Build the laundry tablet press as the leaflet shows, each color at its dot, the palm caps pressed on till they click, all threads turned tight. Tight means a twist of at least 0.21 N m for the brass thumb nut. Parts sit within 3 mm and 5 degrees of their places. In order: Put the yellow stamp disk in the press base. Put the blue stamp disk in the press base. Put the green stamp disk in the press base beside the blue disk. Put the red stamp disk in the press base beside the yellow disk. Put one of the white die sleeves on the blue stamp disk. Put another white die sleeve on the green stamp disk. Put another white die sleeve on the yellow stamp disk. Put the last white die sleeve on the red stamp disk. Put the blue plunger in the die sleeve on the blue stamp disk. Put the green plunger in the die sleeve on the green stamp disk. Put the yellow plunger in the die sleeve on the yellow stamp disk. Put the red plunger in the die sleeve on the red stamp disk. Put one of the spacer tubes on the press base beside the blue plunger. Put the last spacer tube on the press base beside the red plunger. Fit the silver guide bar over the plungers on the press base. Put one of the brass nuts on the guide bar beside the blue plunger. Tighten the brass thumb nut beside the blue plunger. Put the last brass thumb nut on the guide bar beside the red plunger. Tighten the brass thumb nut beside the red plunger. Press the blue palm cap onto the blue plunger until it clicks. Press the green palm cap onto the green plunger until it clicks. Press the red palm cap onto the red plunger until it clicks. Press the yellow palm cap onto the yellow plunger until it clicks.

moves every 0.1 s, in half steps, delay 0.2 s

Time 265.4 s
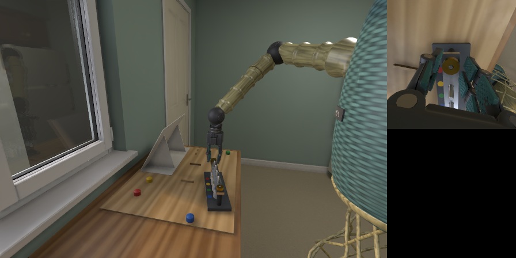C516 R527608486499600501600501500040e610471524

R498500499501398498500e494492498
R498498499500398500500
R501500498500400500500e497492498
R501498498500400500500
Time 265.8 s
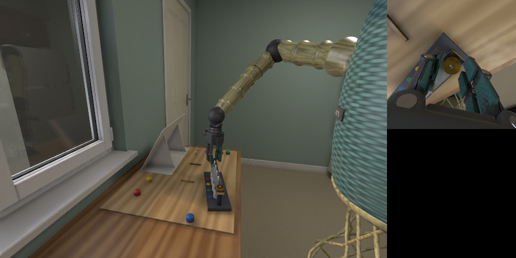C516 R526608486499600501573500569040e608469523

R501500498501398498500e494494498
R498498499501406498500
R500500500500422500460
R500500500500466500500
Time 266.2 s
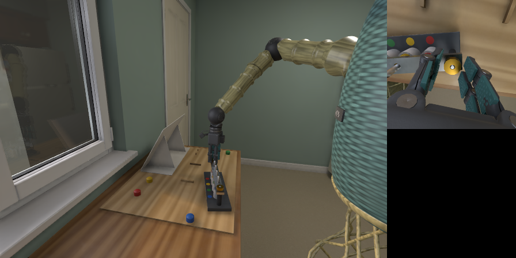C516 R527608486500600501516499599040e607468522

R501498498500522500500e508506503
R501498496500566500500
R501498496500592500500e509510504
R501498496499602502500
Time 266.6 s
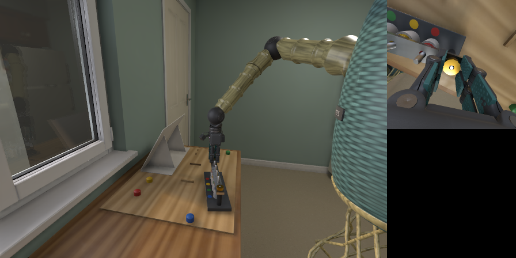C516 R527608486500600501514499599027e607468522

R501498496499604502500e509510504
R499498497499606502500
R499498497499606502500e509512504
R499498497499606502500
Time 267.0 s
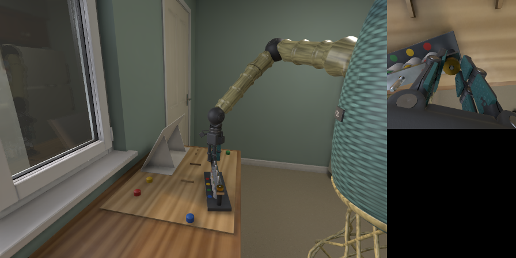C516 R527608486500600501571499570027e608469523

R501498498499604502500e515514506
R501498498499602502500
R501498498499604502500e515514506
R501498498499604502500
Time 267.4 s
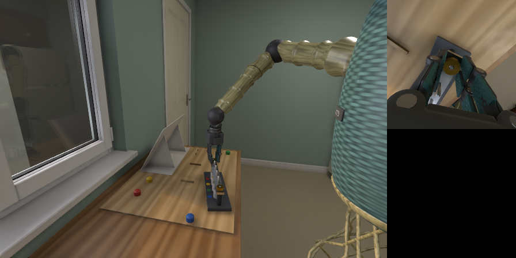C516 R526608486500600501600500501027e609471523

R502498497501602503500e514510505
R502498497502602501500
R502498497500602500500e508510503
R502498497500604500500
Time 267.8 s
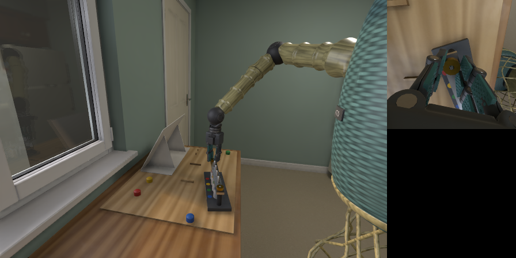C516 R526608486499600501572501431027e611473524

R502498497499604502500e512512504
R502498497499604502500
R502498497500602500500e508512503
R502498497498602499500
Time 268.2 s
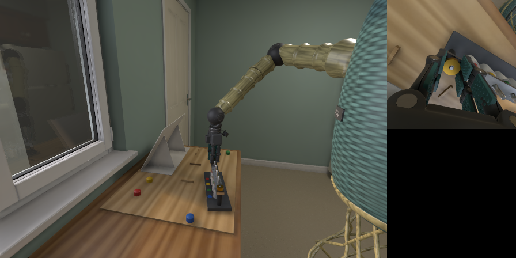C516 R526608486499600501503501400027e613475525

R502498497498604499500e508512503
R503498495500602500500
R503498495499602502500e512512504
R503498495497590501500
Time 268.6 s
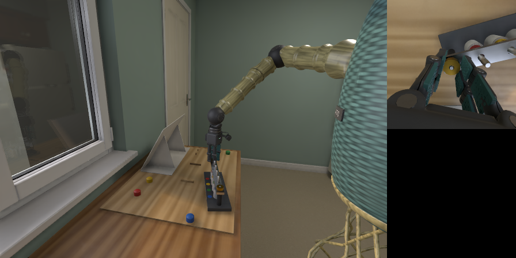C516 R526608486499600501433501425027e614477525

R503498495497566501500
R503498495499552502500e511508502
R502498494499546502500
R502498494499546502500
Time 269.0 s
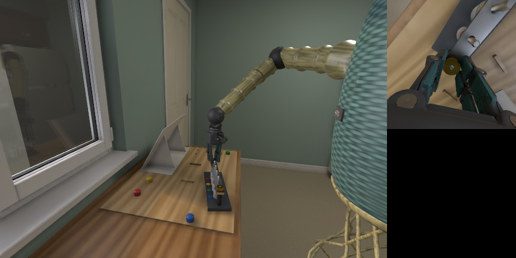C516 R526608486500600501403500475027e615479526

R502498494499546502500
R502498494499546502500e512510504
R502498494499546502500
R502498494499546502500
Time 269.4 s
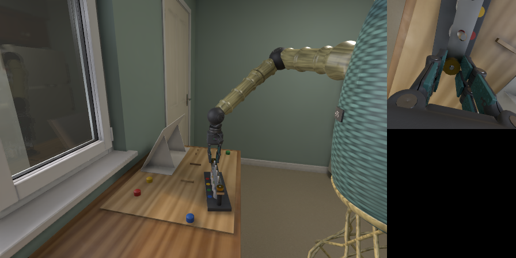C516 R526608486500600502401500514027e616480526

R501498496499546502500
R501498496499546502500
R501498496499546502500
R501498496499534502500e511508502
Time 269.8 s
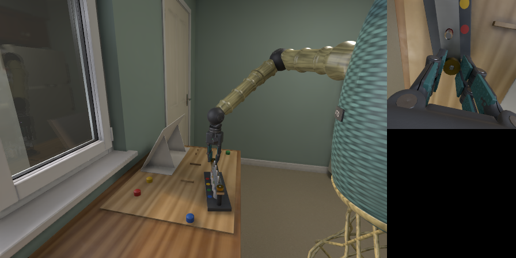C516 R526608486500600501412499547027e616481526

R501498496499516502500
hold
R499498497500500500500
hold
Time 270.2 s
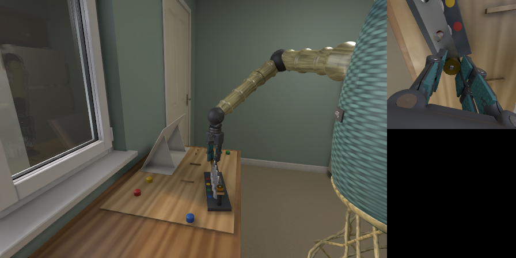C516 R527608486500600501420499560027e617482526

hold
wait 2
R499498497500514500500
R499498497500528500500
R499498497500524500500
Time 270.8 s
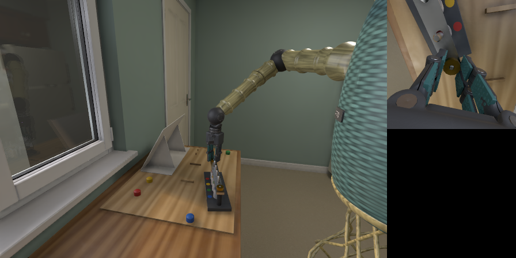C516 R527608486500600501422499563027e617482526

hold
hold
R499498497500474500513
R499498497500444500500e500496500
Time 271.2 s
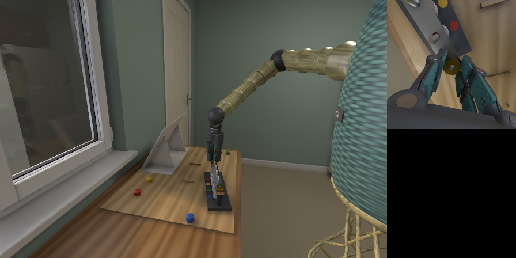C516 R527608486500600501429499570027e617482526

R501498496500418500500
R501498498500404500500e498496499
R501498498500398500500
R501500498500394500500e494490498
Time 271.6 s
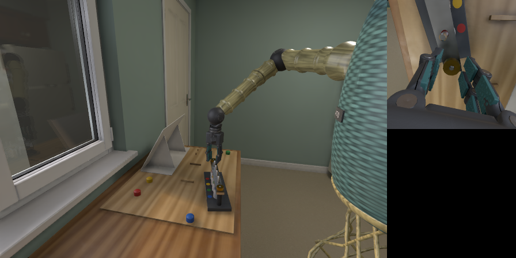C516 R527608486499600501405499531040e617480526

R498498499500394500500e494490498
R498498499501394498500
R501498498501394498500e494490498
R501498498500394500500
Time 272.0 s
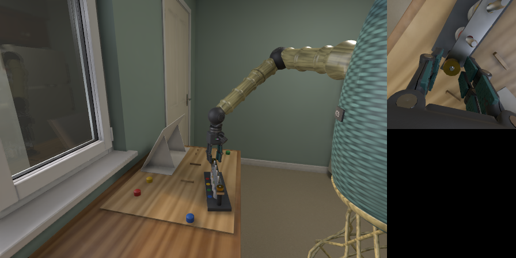C516 R527608486499600501411500455040e615478525

R501500498500396500500e498496499
R498500499500396500500
R498498499500396500500
R498498499502394501500e492488497
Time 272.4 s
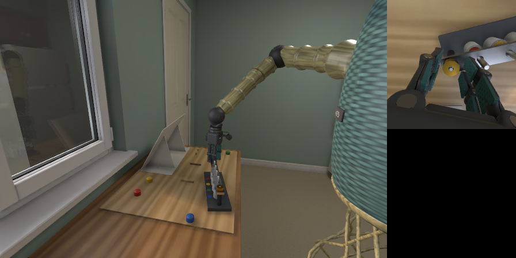C516 R527608486499600500469500405040e614477525

R501500498503394499500e494494498
R501498498501394498500
R500498500501396498500e492490497
R498500499500394500500
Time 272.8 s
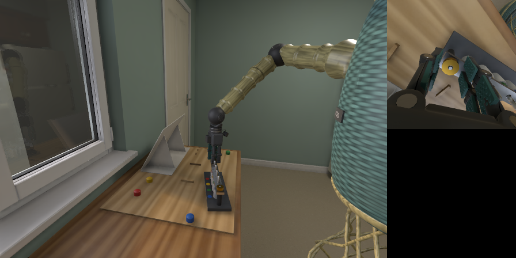C516 R527608486500600501553501415040e612474524

R501500498500394500500e498494499
R501498498500396500500
R501500498500396500500e492492497
R498498499500394500500e492492497
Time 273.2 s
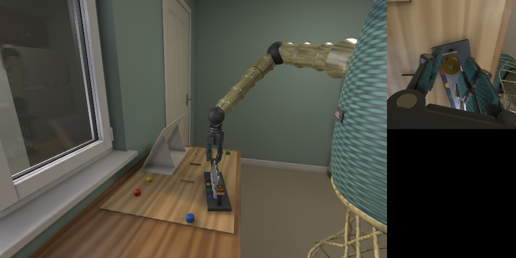C516 R527608486499600501595501468040e611472524

R498498499500394500500
R498498499502394501500e491492496
R501500498502398501500e492496497
R503500499501410498500e498496499
